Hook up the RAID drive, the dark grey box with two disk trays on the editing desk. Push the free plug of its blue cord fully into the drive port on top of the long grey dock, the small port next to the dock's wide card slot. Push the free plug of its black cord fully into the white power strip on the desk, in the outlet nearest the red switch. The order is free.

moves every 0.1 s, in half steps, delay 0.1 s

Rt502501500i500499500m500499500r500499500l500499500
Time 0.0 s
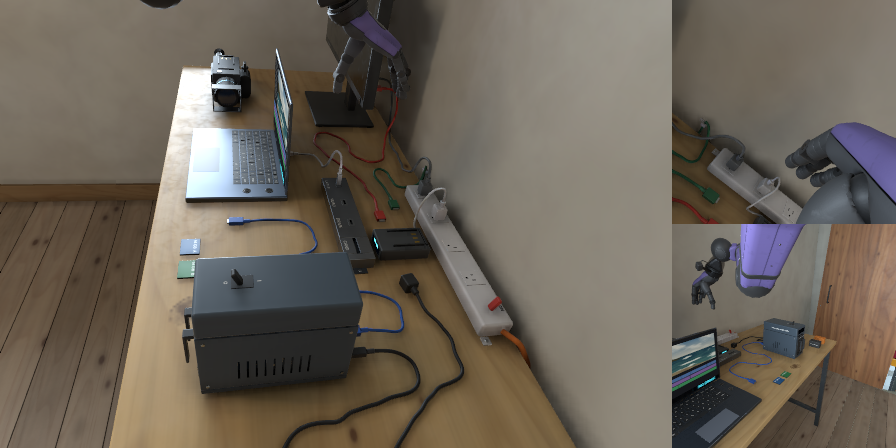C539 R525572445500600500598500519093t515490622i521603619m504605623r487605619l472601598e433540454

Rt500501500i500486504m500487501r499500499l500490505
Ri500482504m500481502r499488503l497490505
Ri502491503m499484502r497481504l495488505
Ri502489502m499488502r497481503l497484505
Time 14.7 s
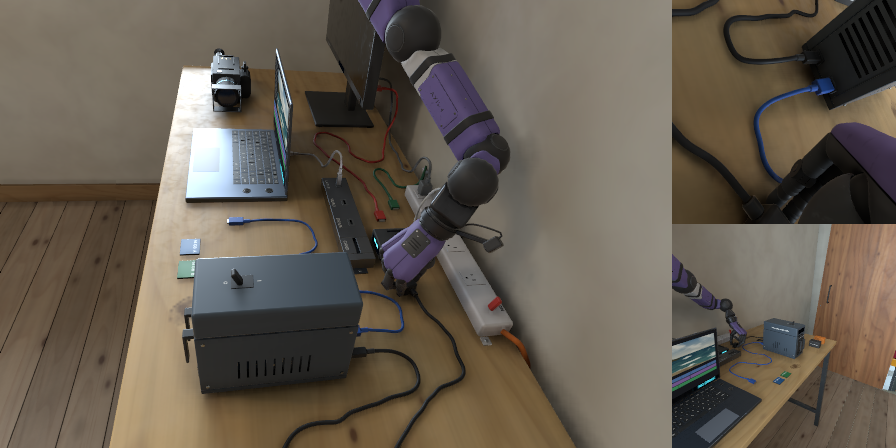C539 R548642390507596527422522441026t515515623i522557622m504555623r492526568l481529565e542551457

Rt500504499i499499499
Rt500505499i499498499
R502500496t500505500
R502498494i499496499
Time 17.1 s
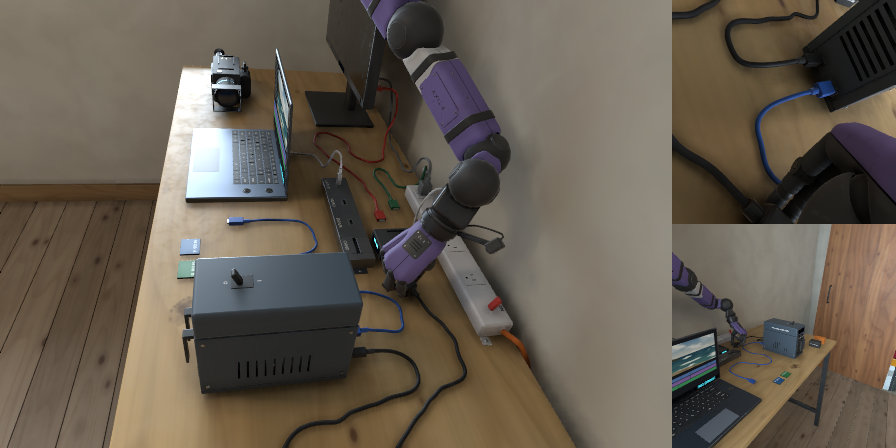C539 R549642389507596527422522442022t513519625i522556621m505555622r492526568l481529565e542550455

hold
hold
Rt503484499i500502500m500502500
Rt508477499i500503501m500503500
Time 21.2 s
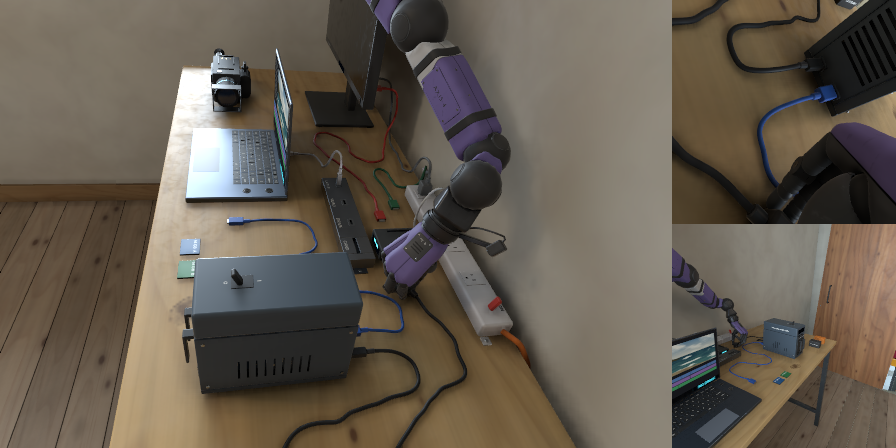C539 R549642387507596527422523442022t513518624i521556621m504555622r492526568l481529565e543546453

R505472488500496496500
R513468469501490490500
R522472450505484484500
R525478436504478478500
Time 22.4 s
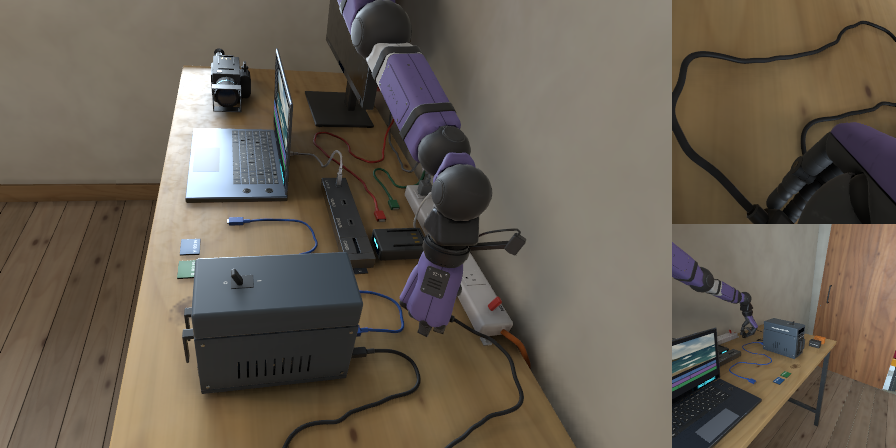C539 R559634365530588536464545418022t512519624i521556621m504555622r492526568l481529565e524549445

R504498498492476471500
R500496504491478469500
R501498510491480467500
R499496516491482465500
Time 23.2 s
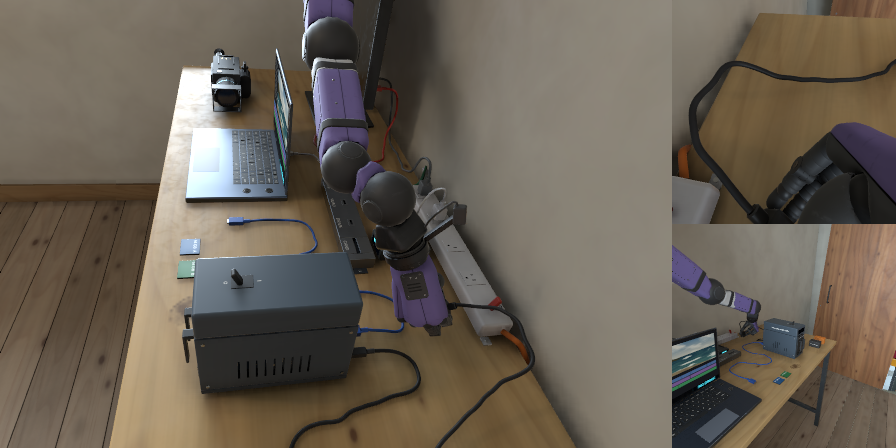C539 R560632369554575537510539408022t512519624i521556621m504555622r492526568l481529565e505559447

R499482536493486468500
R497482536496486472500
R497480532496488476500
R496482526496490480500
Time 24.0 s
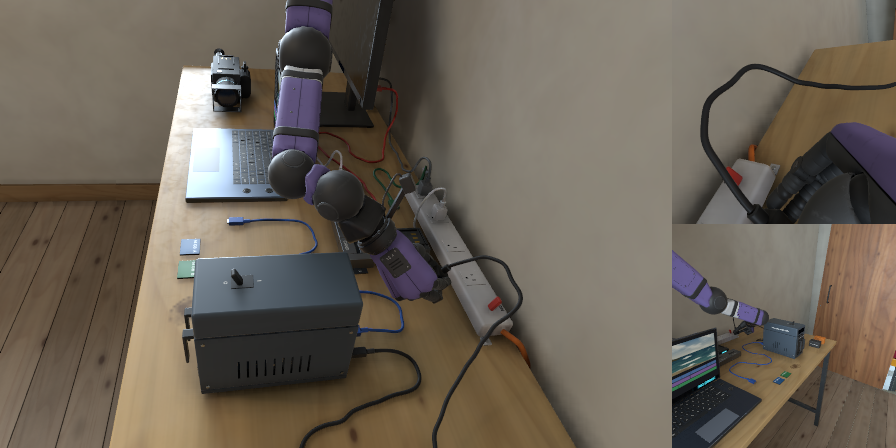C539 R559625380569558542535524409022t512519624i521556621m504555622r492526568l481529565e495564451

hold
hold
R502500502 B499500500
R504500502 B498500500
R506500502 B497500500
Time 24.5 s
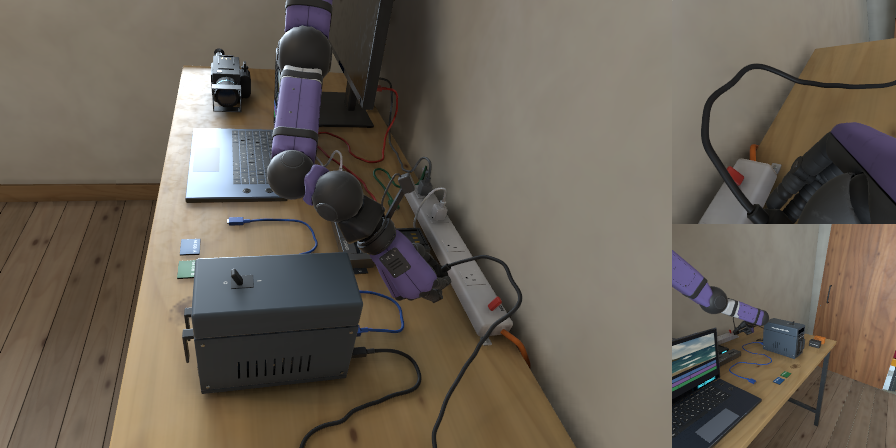C539 R560625381570558542535525410022t512519624i521556621m504555622r492526568l481529565e495564451

R508500501 B496500500
R510500501 B495500500
R510500503 B494500500
R514500503 B493500500
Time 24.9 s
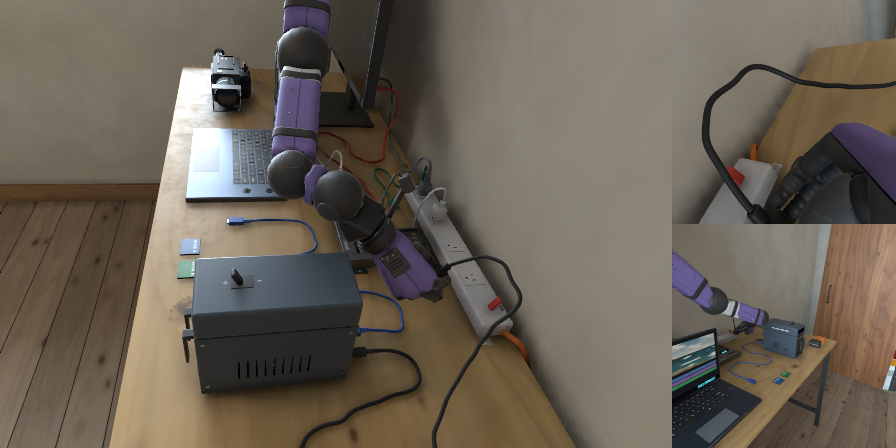C539 R560625381570558543535525410022t512519624i521556621m504555622r492526568l481529565e494564451

R516500503 B492500500
R518500503 B491500500
R518500503 B490500500
R520500504 B489500500
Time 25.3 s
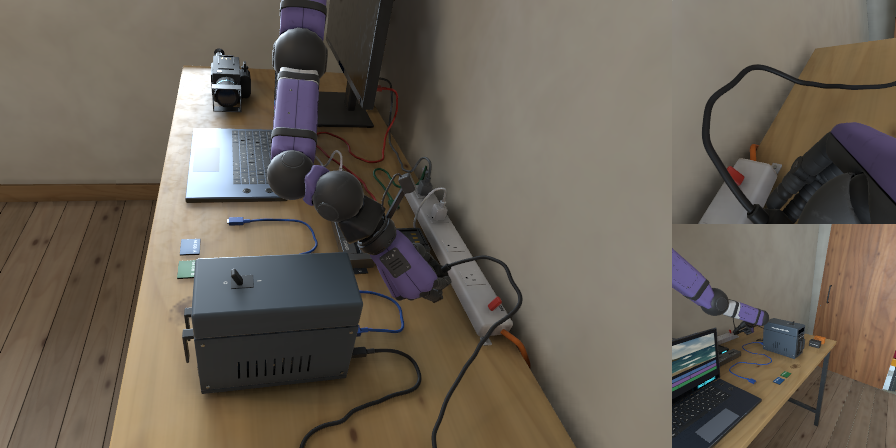C539 R560625381570558543535525410022t512519624i521556621m504555622r492526568l481529565e493565451

R522498504 B488500500
R524500504 B487500500
R527500506 B487500500
R529500506 B486500500
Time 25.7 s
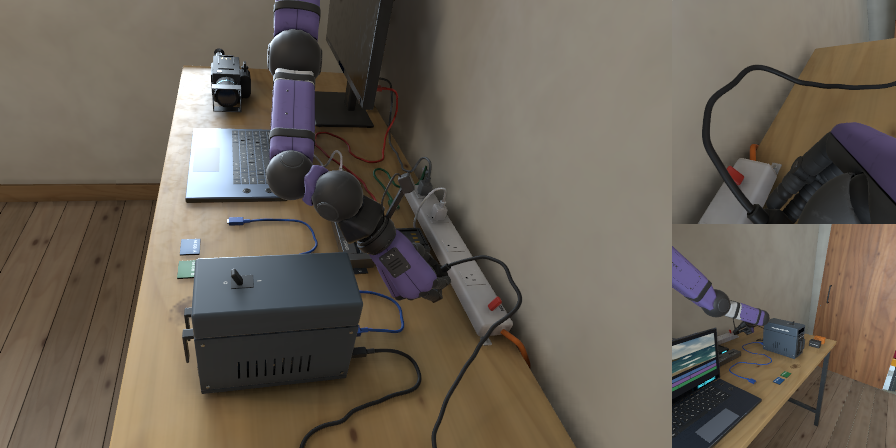C539 R559625381569558543535525410022t512519624i521556621m504555622r492526568l481529565e490566451

R531500506 B485500500
R531500506 B484500500
R531500506 B484500500
R533500507 B484500500
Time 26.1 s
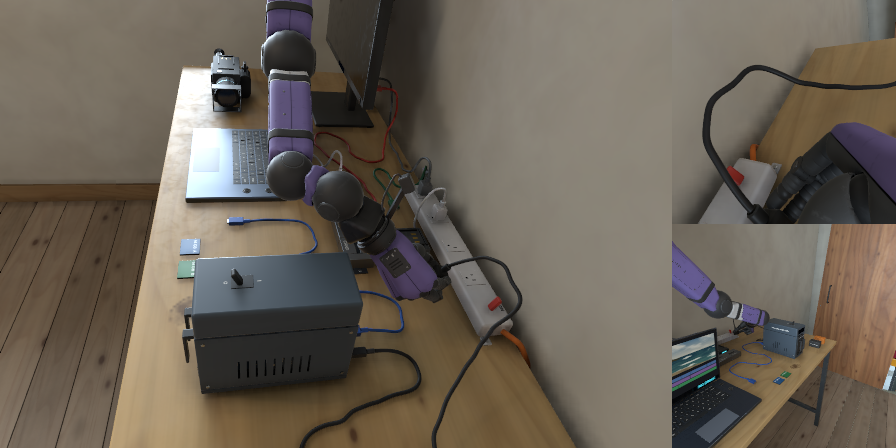C539 R560625381569558543535525410022t512519624i521556621m504555622r492526568l481529565e487567451

R535500507 B483500500
R533500505 B483500500
R533500505498500500500 B482500500
R535500505 B482500500
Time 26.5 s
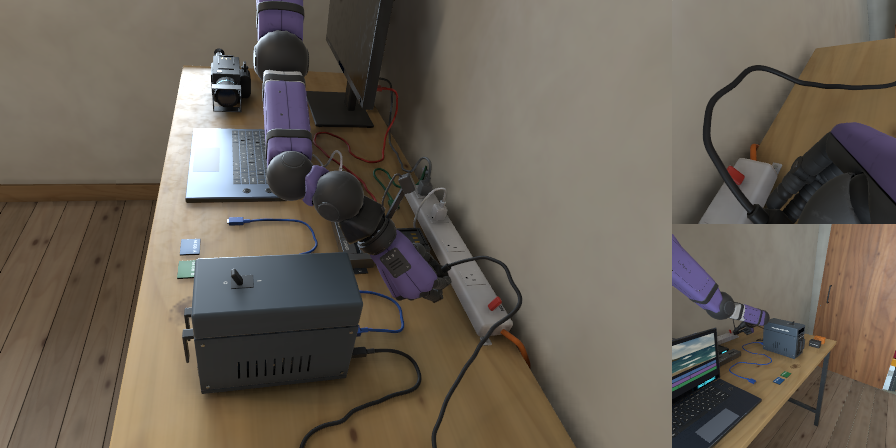C539 R560625381569558543535525410022t512519624i521556621m504555622r492526568l481529565e484567450

R537500509 B482500500
R537500507 B482500500
R537500507 B482500500
R533500505 B482500500
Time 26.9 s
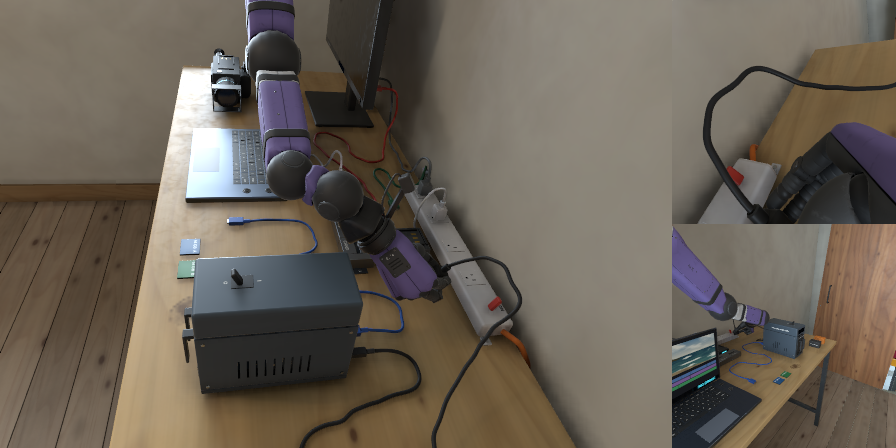C539 R560625381569558542535524409022t512519624i521556621m504555622r492526568l481529565e481567450

R535498507 B482500500
R535498507 B483500500
R535500505 B483500500
R533500505 B483500500
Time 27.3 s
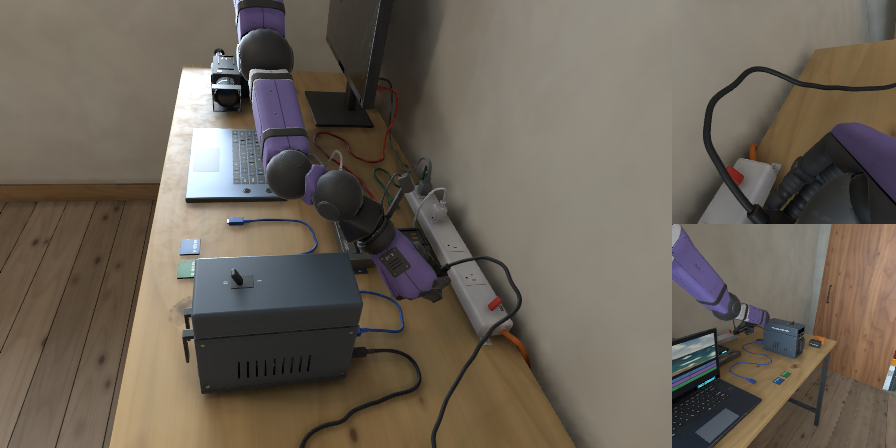C539 R560625380569558542535524409022t512519624i521556621m504555622r492526568l481529565e477566449

R531500506 B483500500
R531500508 B484500500
R533500505 B484501500
R531500506 B485501500
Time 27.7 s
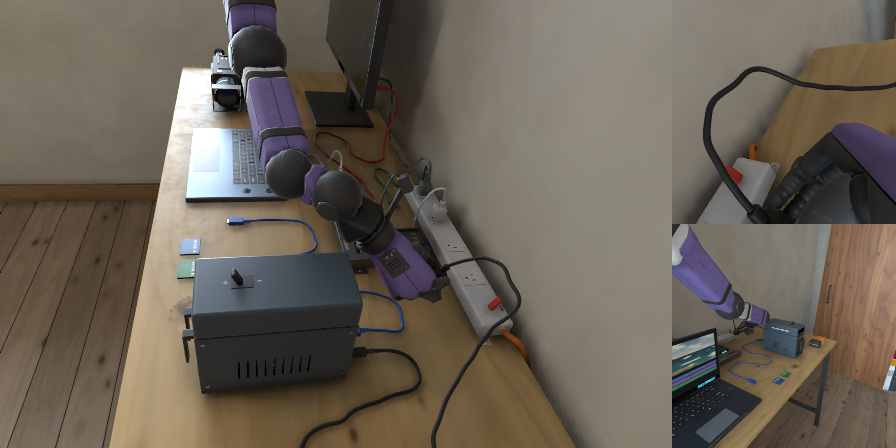C539 R559625380570558542535524409022t512519624i521556621m504555622r492526568l481529565e474565447

R527500506 B486500500
R526498504 B487499500
R526498504 B487500500
R522500504 B488500500
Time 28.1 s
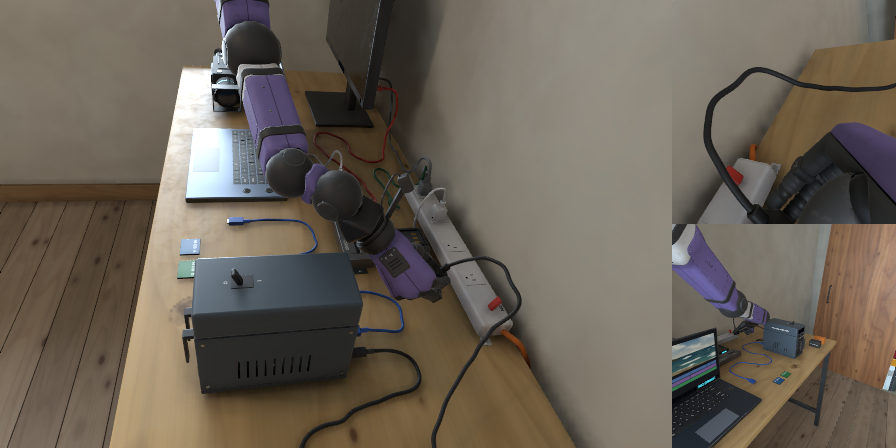C539 R560625380570558542535524409022t512519624i521556621m504555622r492526568l481529565e472563446

R520500504 B489500500
R520500504 B490500500
R518500505 B491500500
R516500503 B492500500
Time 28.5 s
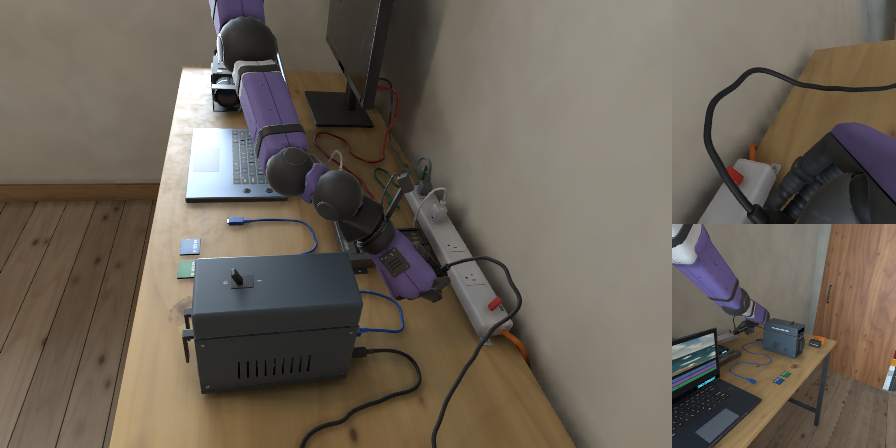C539 R559625381570558542535524409022t512519624i521556621m504555622r492526568l481529565e470561444

R516498501 B493500500
R512500503 B494500500
R508500501 B495500500
R506500502 B496500500
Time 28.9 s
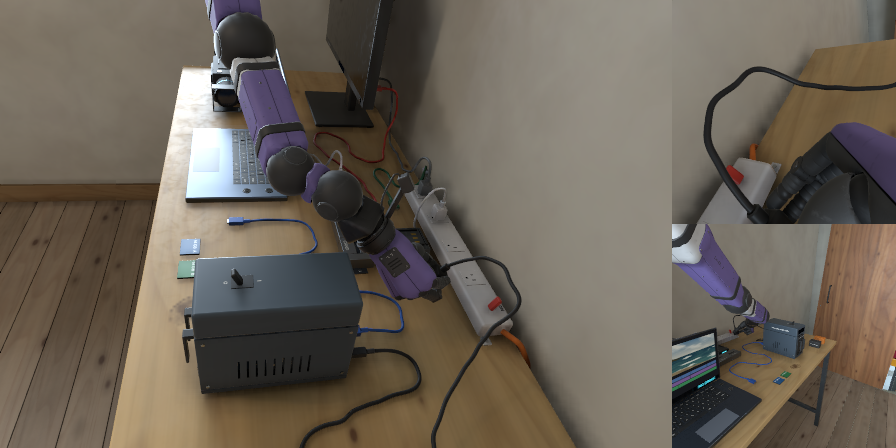C539 R560625380570558542535524409022t512519624i521556621m504555622r492526568l481529565e470560443

R506500502 B497500500
hold
hold
hold
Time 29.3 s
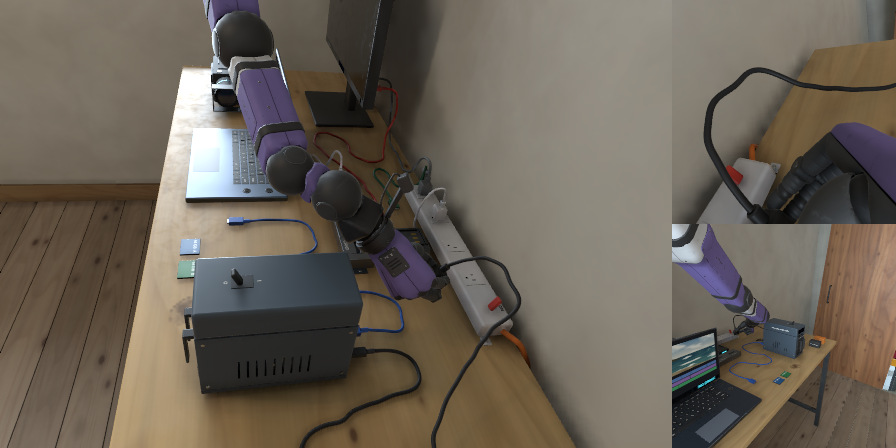C539 R559625380570558542535524409022t512519624i521556621m504555622r492526568l481529565e469559443

hold
R500498500
Re497516506
Re495528508
Re493536511
Re493538509
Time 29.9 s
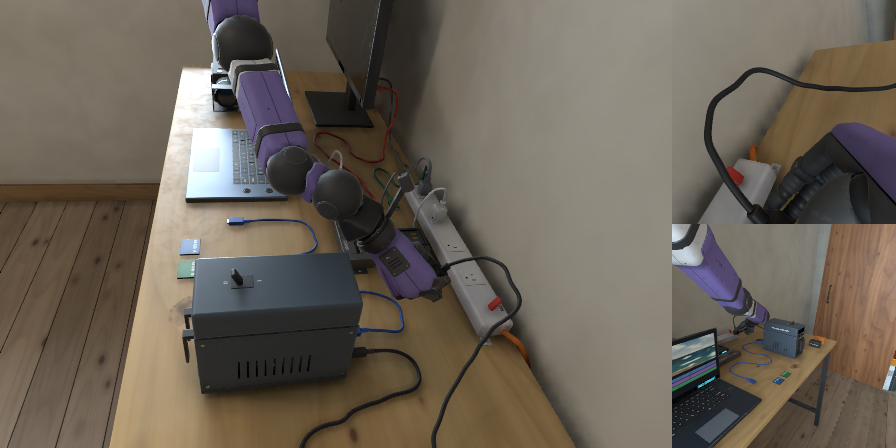C539 R560624381570558542535524409022t512519624i521556621m504555622r492526568l481529565e469562444

Re493542509
Re495544508
R500498500e495546506
Re494546504
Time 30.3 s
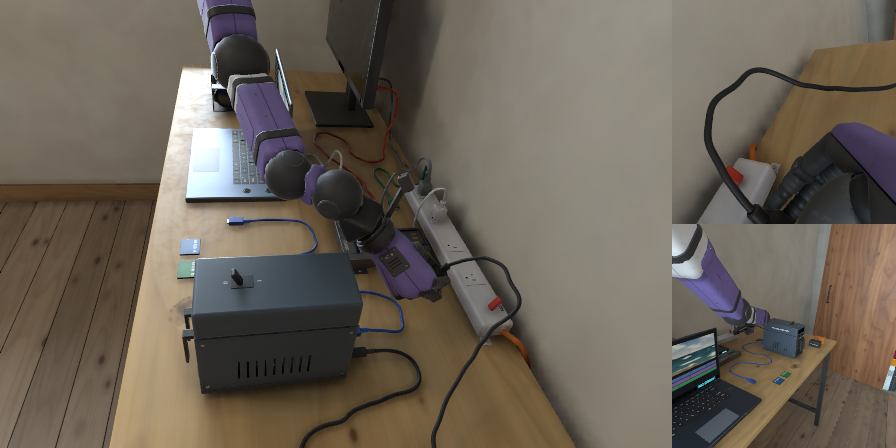C539 R559625380570558542535524409022t512519624i521556621m504555622r492526568l481529565e467570446

Re496546502
Re496544500
Re498542498
Re498540498
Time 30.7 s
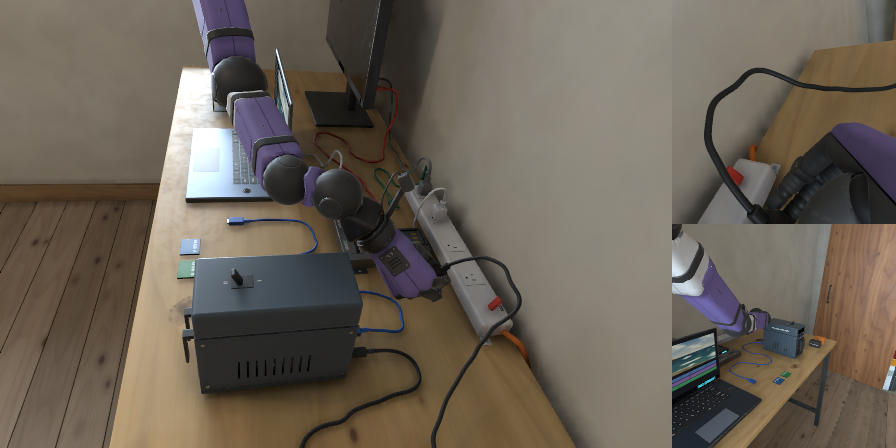C539 R559624381570558542535524409022t512519624i521556621m504555622r492526568l481529565e466580447

Re500538496
Re500536494
Re500536494
R502500498e501536492
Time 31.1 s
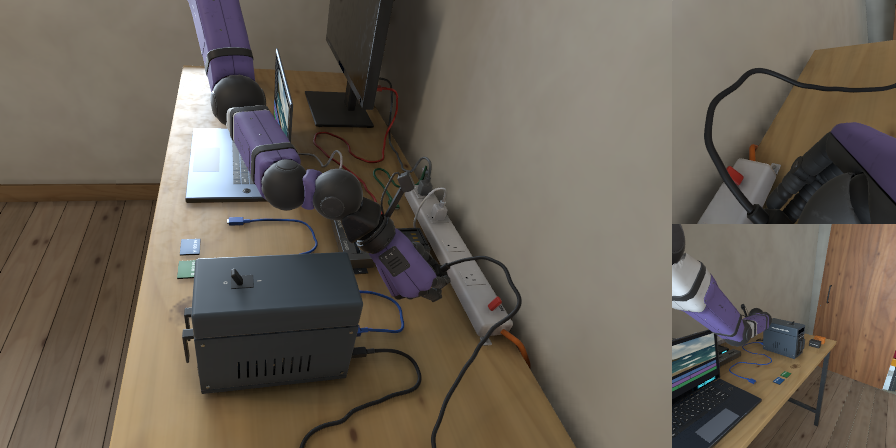C539 R559624381570558542535524409022t512519624i521556621m504555622r492526568l481529565e466588446

Re501536492
Re501534490
R500498500e501532490
Re501526492
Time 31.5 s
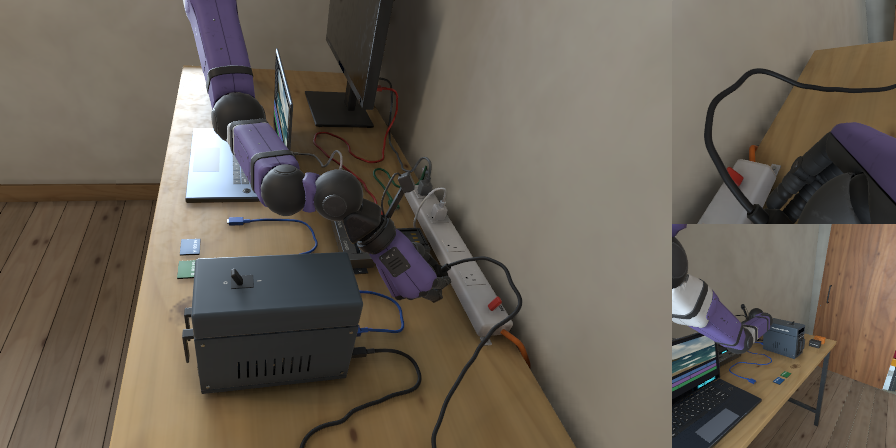C539 R560624380570558542535524409022t512519624i521556621m504555622r492526568l481529565e466596445

Re502518494
Re502512496
R500502500
Re500508498
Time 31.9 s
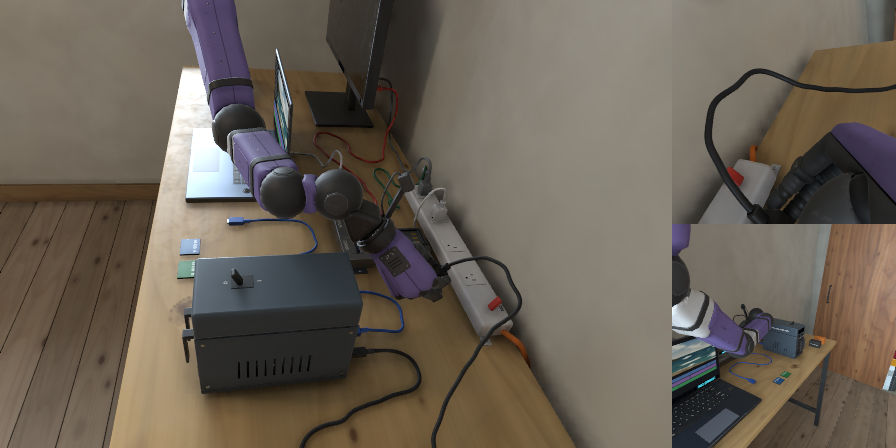C539 R559624380570558542535524409022t512519624i521556621m504555622r492526568l481529565e466600443

hold
hold
hold
hold
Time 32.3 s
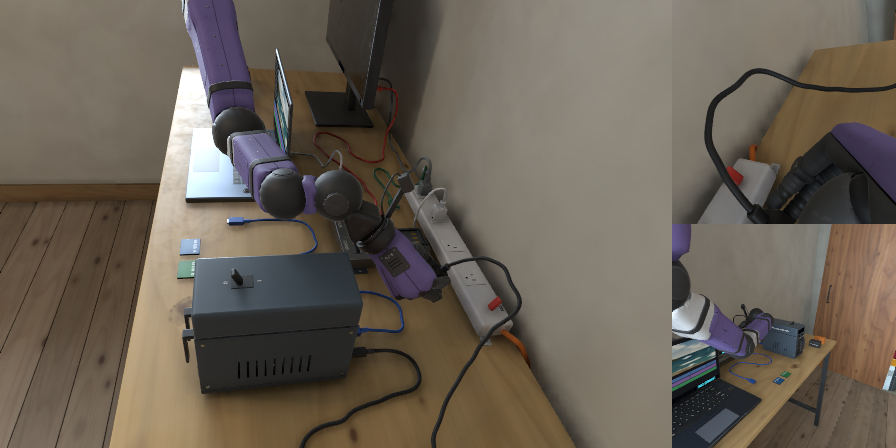C539 R559624380570558542535524409022t512519624i521556621m504555622r492526568l481529565e467601443

R500504504499498492500
R501508508499498484500
R499512510498498478500
R497512510496500472500
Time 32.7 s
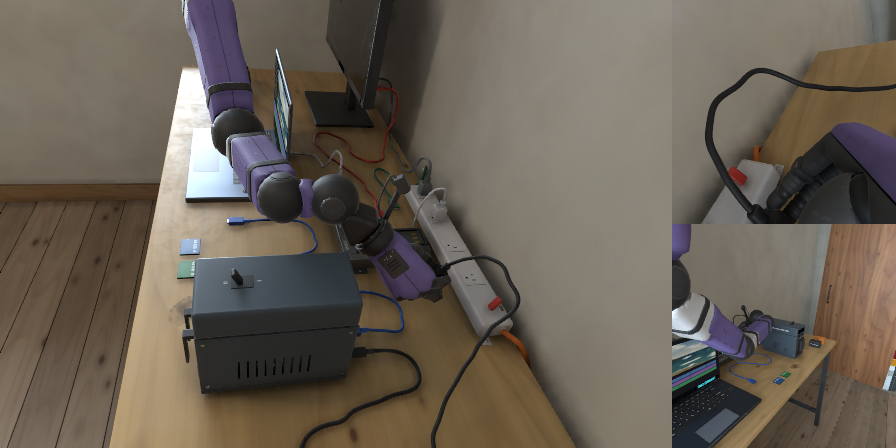C539 R560625381572555543537522410022t512519624i521556621m504555622r492526568l481529565e465603444

R495512510495500468500
R491514511495500466500
R489510509495500466500
R486508505495502468500
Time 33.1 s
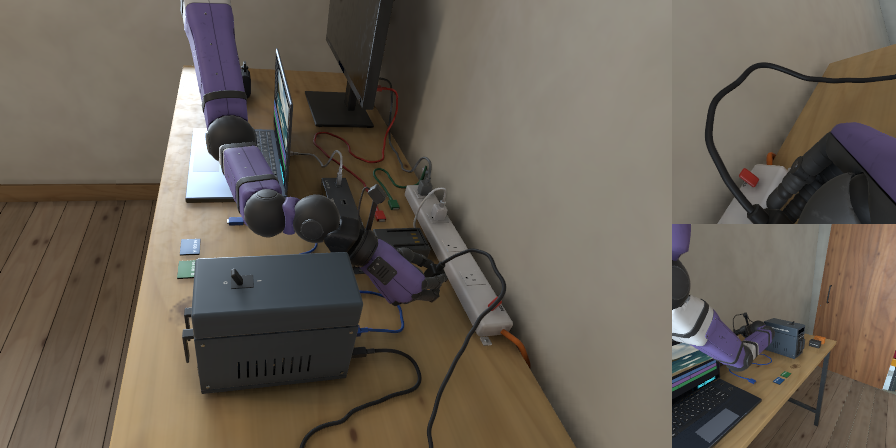C539 R559627383582540542541511409022t512519624i521556621m504555622r492526568l481529565e461610449

R486506501496502474500
R486506497496502478500
R487502493498500480500
R487502493499500484500
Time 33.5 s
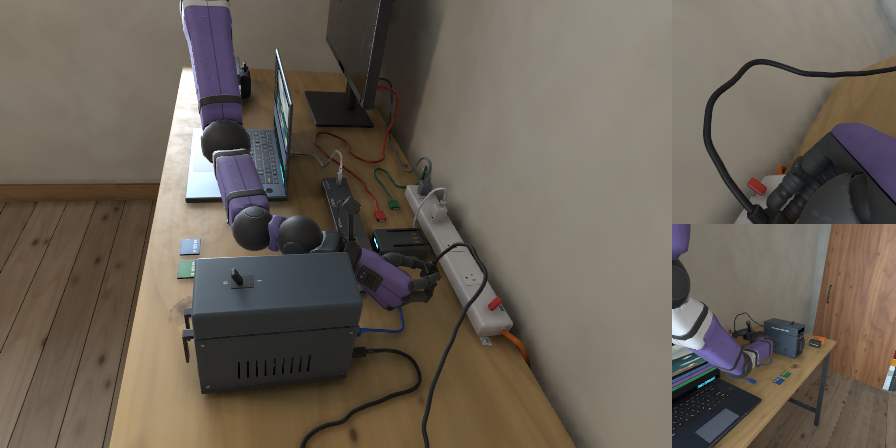C539 R557628384588526540541501409022t512519624i521556621m504555622r492526568l481529565e458614453

hold
hold
hold
hold
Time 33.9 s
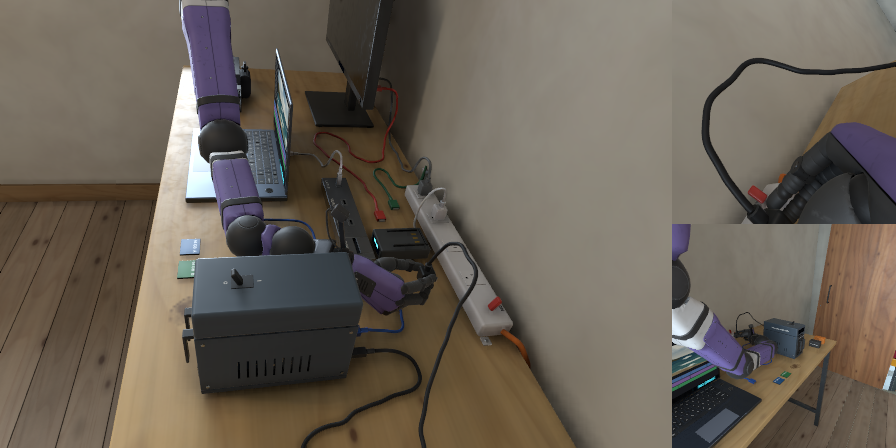C539 R555628383590519540541497409022t512519624i521556621m504555622r492526568l481529565e457613452

hold
R519498508
R539496515
R560494523
R566494525502500500500
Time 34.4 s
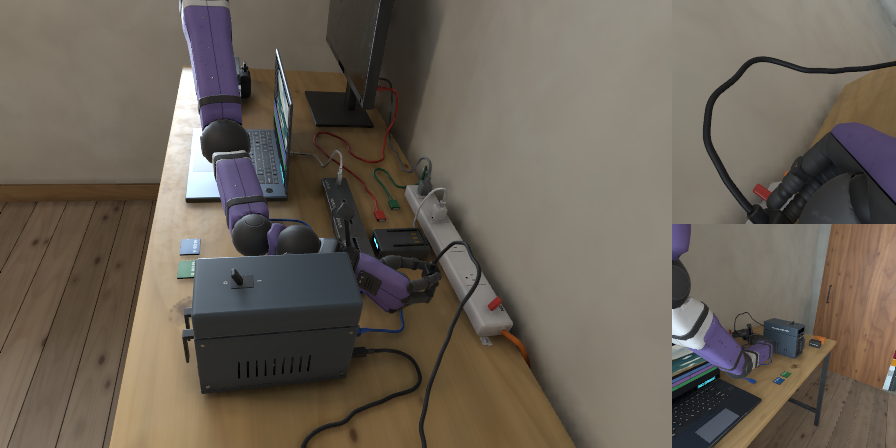C539 R559627384590519540541497409022t512519624i521556621m504555622r492526568l481529565e459613453

R568494524
R564496523502500500500
R556500519
R545504516
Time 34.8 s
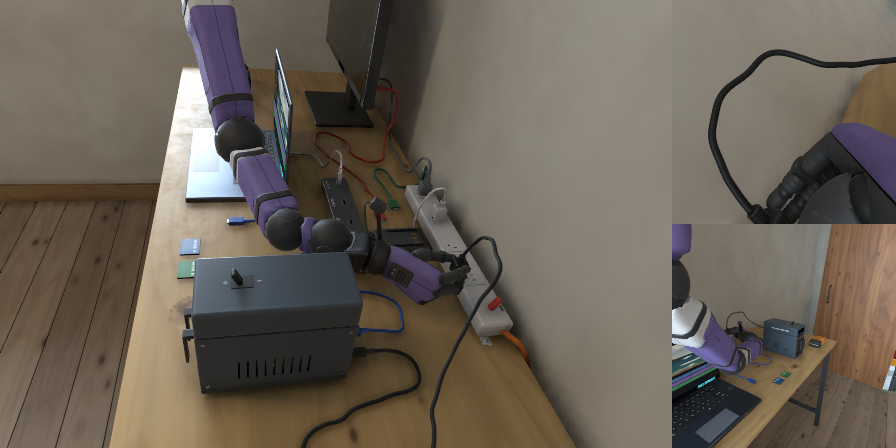C539 R572626389590518540541498409022t512519624i521556621m504555622r492526568l481529565e466612454

R533506513
R525504510
R512502505
hold
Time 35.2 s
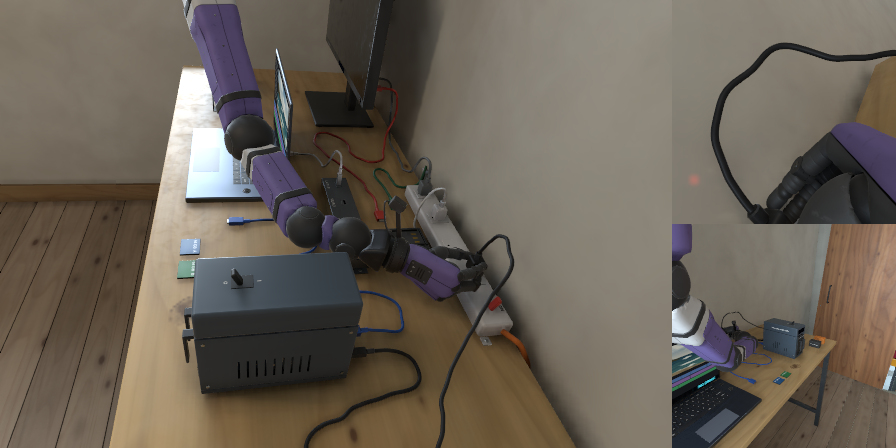C539 R580627392590518540541498409022t512519624i521556621m504555622r492526568l481529565e470611455

hold
R500500500
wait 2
R504502500498498504500
R506502500497496506500
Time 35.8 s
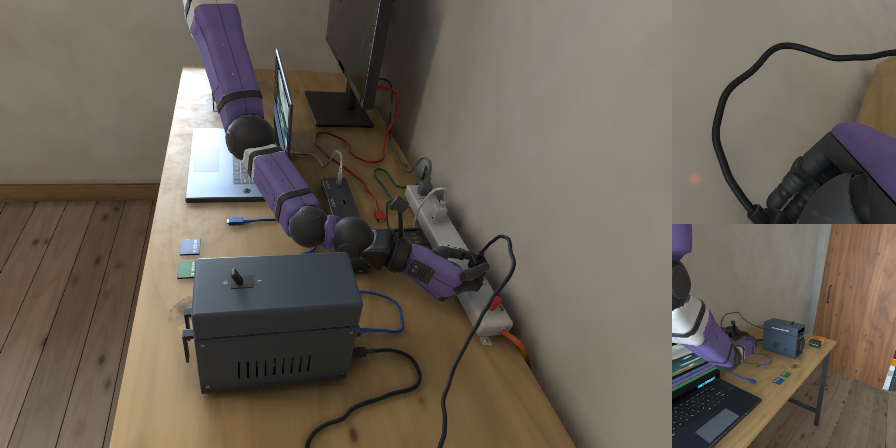C539 R580627392590518540541498409022t512519624i521556621m504555622r492526568l481529565e470610455

R506506500496496504500
R502512500
R500518502
R500516500
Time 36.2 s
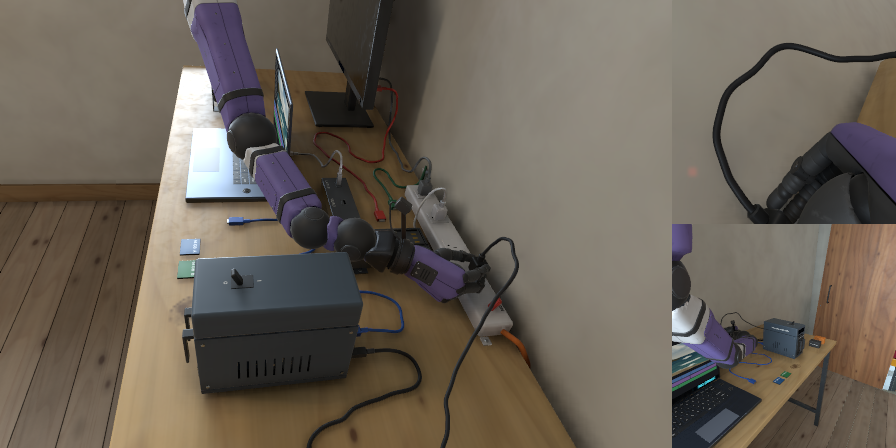C539 R581629392588521542543498410022t512519624i521556621m504555622r492526568l481529565e471609453

R502512500
R500508500
R500506500
R500506500
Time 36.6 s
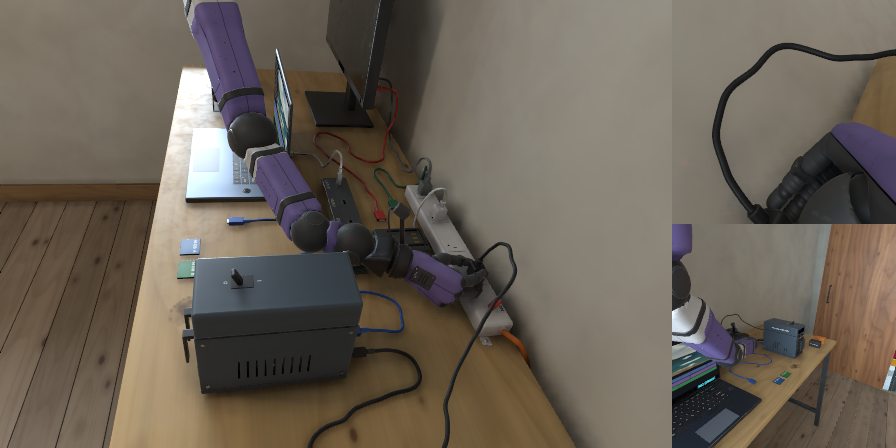C539 R581631392588521542543498410022t512519624i521556621m504555622r492526568l481529565e472608453

R500506500
R500506500
Rt503518497
R500506502r498500501
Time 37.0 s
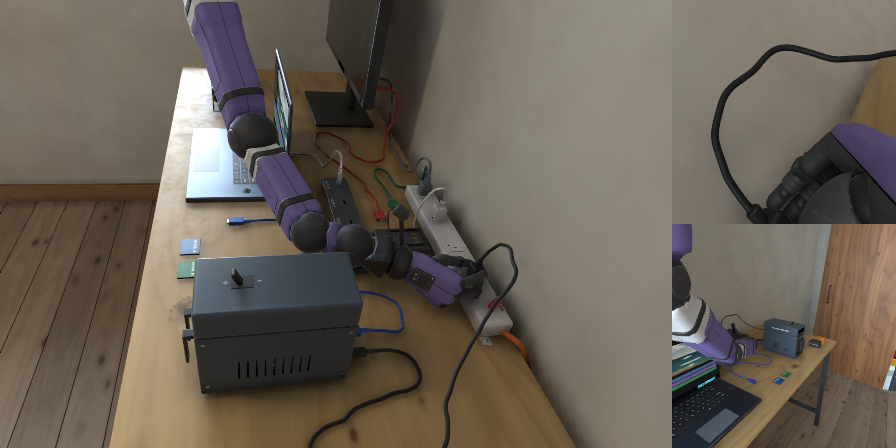C539 R581632392589521542543498410022t513519624i522556621m504555622r492526568l481529565e472608453

hold
Rt500518497
Rt499518497
Rt498518497r499500501
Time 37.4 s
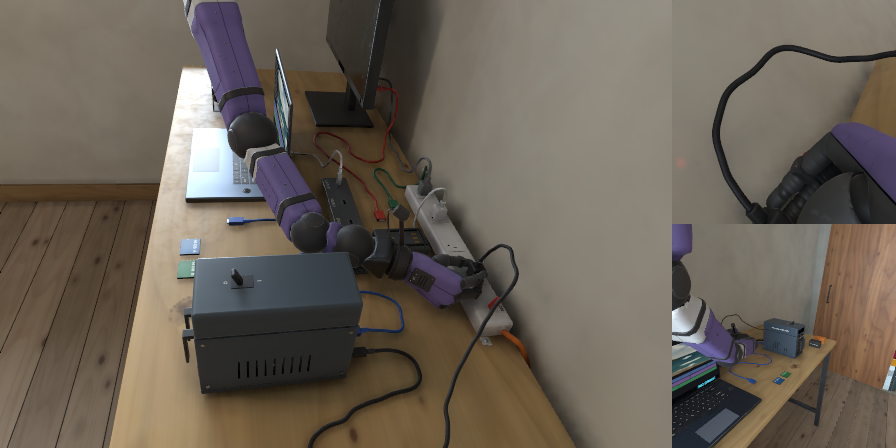C539 R581632392589521541543498410022t514519624i522556621m504555622r491526568l481528565e472608453

R500504502
R500500500
R500498500
R500498500t502518497r501500500
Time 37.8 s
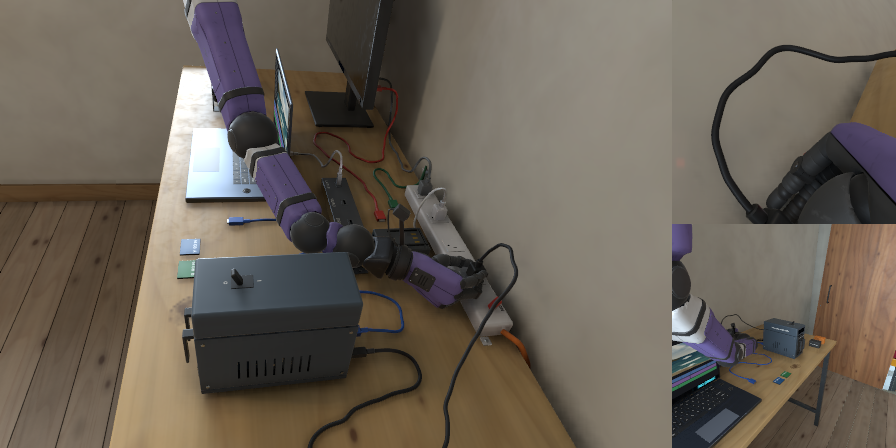C539 R581632392589521542543498410022t513518625i522556621m504555622r491526569l481528565e472608452

R500498500t503518497
Rt504518497
hold
hold
R500496500
R500494500
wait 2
Rt501491499i500503501m500504500
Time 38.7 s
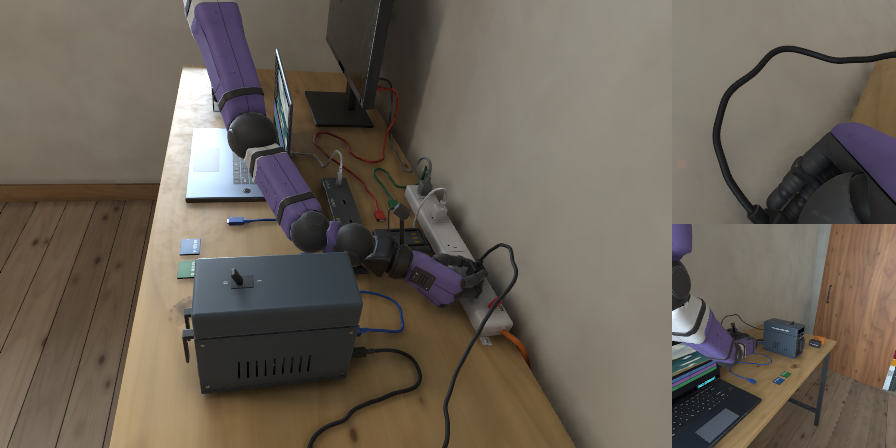C539 R581631392588521542543498410022t513519625i521556621m504555622r492526569l482529565e472608453

Rt505477498i500505501m500506500
Rt510478498i500507501m500507499
Rt505483498i500504501m500503500
Rt499495498i500499500m500499500
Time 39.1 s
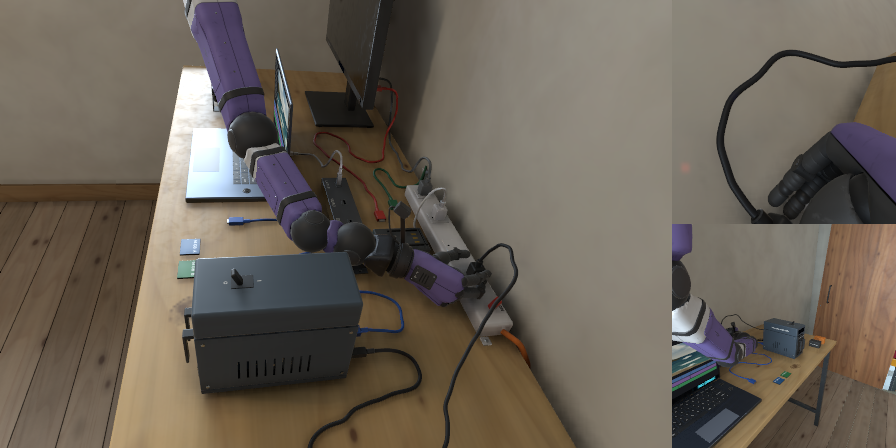C539 R582630392588521542543498410047t519499623i521562622m504561622r492526569l482529565e472608453

Rt495502499i500494499m500496501
Rt496505500i500496500
Ri500497500
Rt499503500i499500500
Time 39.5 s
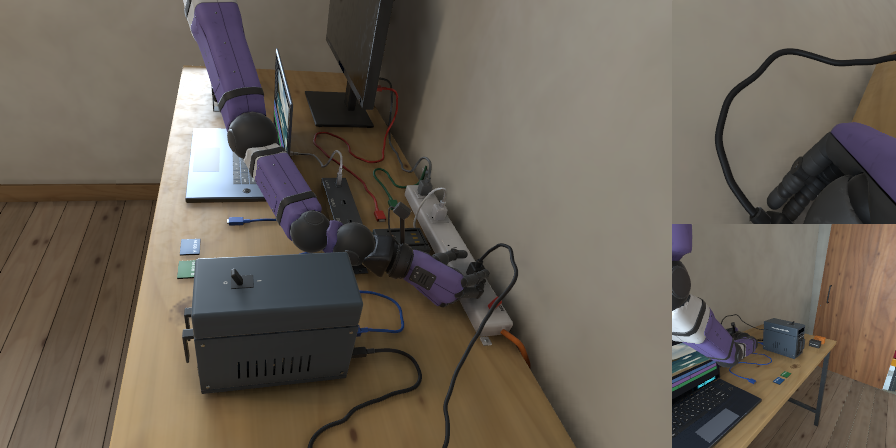C539 R581631392588521542543498410043t515500622i521558622m504558623r492526569l482529565e472608453

hold
hold
R486496497
R469490494i501500500
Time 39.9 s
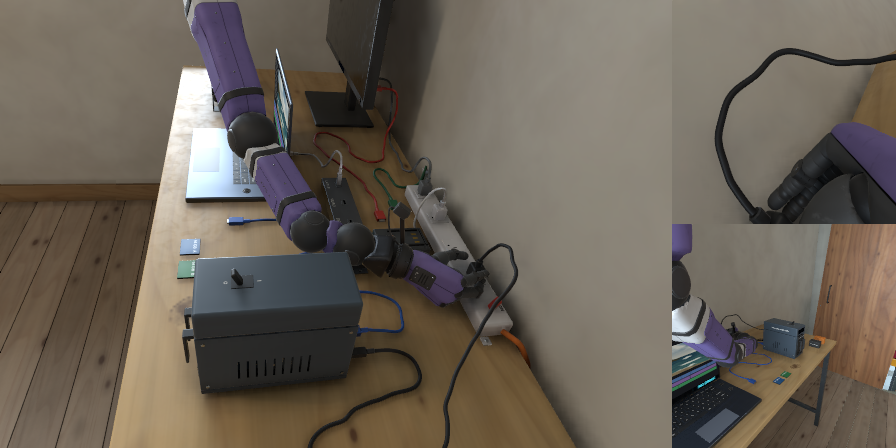C539 R581631392588521542543498410041t515502622i521558622m504558623r492526569l482529565e472608453

R455486492
R453484490
R459482491
R467484493
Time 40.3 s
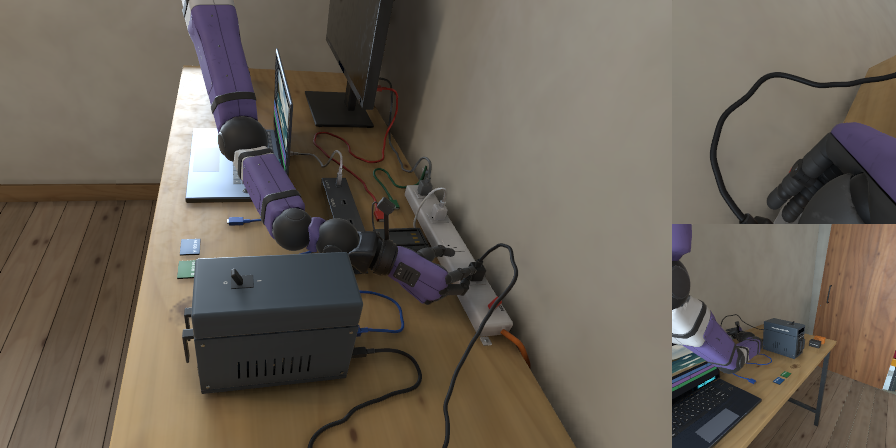C539 R574628391589521541543498410041t515502622i521558622m504558623r492526569l482529564e467611454

R482490497
hold
R500498500
hold
hold
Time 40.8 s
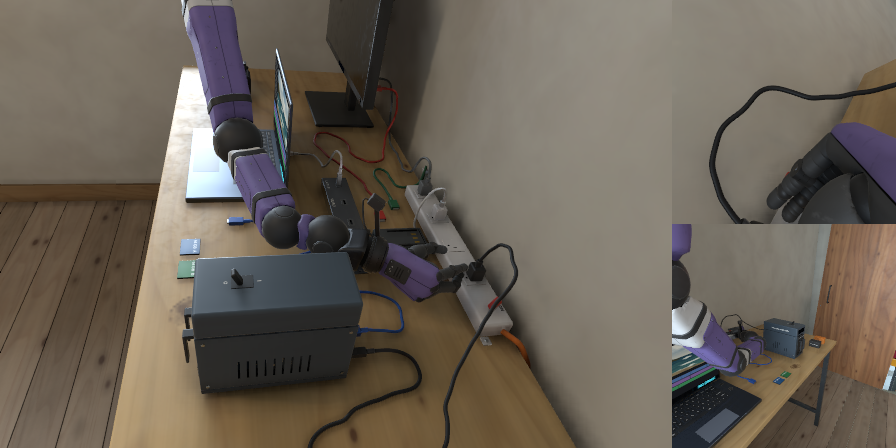C539 R569626390588521542543498410041t515502622i522558622m504558623r492526569l482529564e464613454

R500494500e500492500
R500482500e500480500
R500466500e500466500
R500454500e500458500
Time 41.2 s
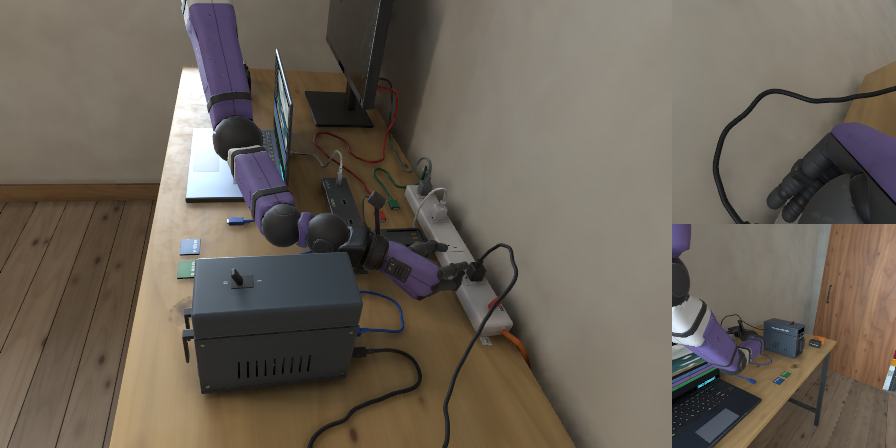C539 R569625390588521542543498410041t515502622i522558622m504558623r492526569l482529564e464611454

R500444500e500456500
R500448500e500456500
R500454500e500456500
R500456500e500456500
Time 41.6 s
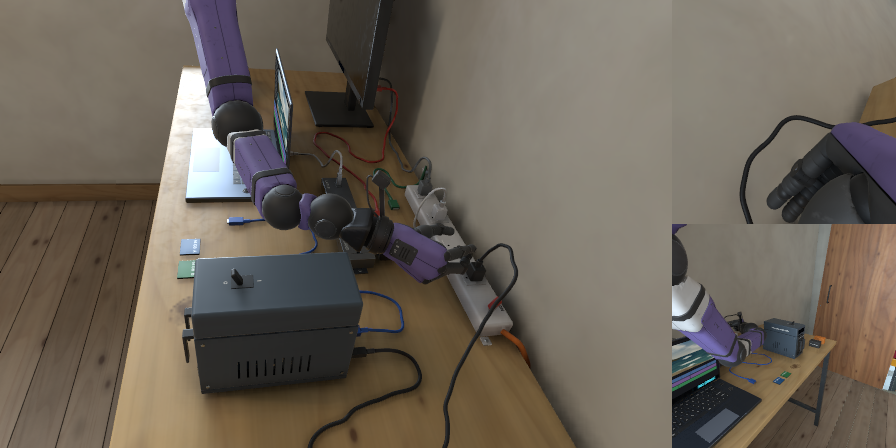C539 R569615390588521542543498410041t515502622i522558622m504558623r492526569l482529564e464602454

R500456500e500456500
R500456500e500456500
R500456500e500456500
R500460500e500456500
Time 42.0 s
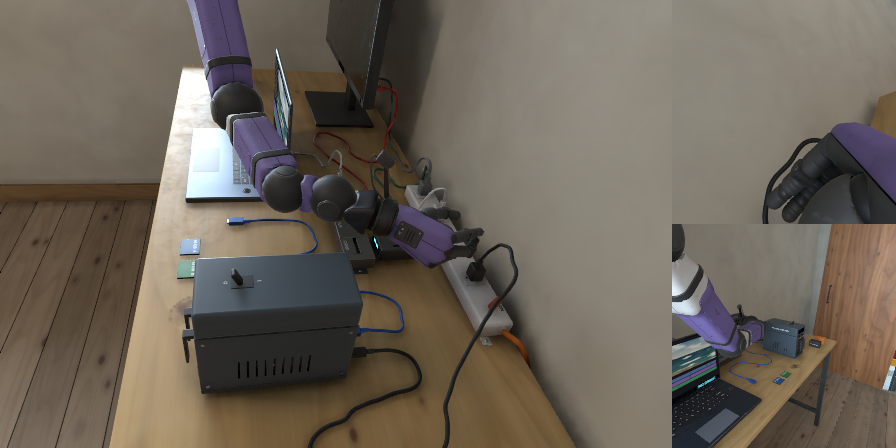C539 R569604390588521542543498410041t515502622i522558622m504558623r492526569l482529564e464593454

R502458500e500456500
R500458500e500456500
R500460500e500456500
R500472500e500458500
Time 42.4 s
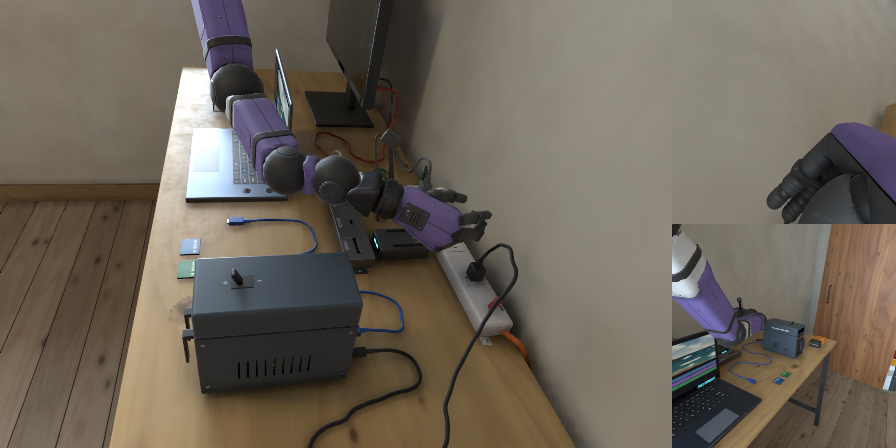C539 R569596390588521542543498410041t515502622i522558622m504558623r492526569l482529564e464584454

R500486502e500474500
hold
R500500500
hold
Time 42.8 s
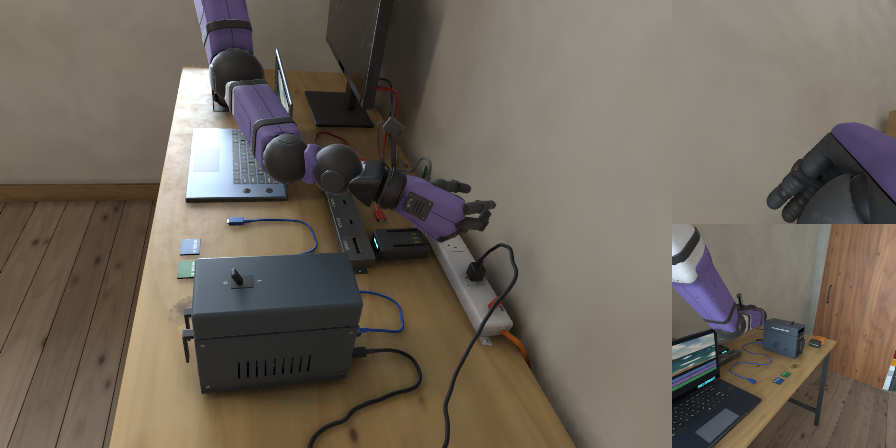C539 R569592390588521542543498410041t515502622i522558622m504558623r492526569l482529564e464578454

hold
R488510501497502506500
R474522502491506515500
R460532505486510521500
